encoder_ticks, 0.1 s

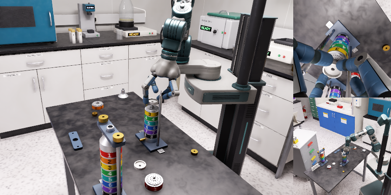R joints 1 -75 18 101 14 54 -50, 385 377 187, 16 7 -98, -40 92 0, 47, tips 0 -33 128, -3 0 149, 0 33 127, -58 0 159. Torso joints 579. Base. Camera 539 1201 573, -11 -90 -42, -99 11 4
2055,1190,2248,3199,2202,2666,1474,47,0,-33,128,-3,0,149,0,33,127,-58,0,159,579,0,0,2048

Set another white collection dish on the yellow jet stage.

2058,1185,2248,3208,2204,2653,1477,47,0,-33,128,-7,0,146,0,33,127,-51,0,159,579,0,0,2048
